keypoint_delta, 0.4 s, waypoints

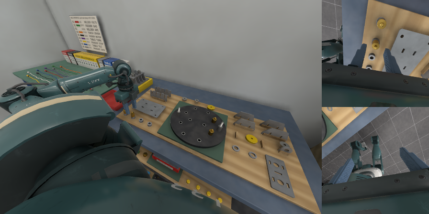R 325 99 -42, 0 100 0, 65 0 -76, 110. L -155 367 423, 0 100 -1, 48 1 88, 42. Base. Head 49 40. Camera 443, 0 64 77, 100 0 0

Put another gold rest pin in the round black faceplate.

L500537502496500490506501508 B500500500
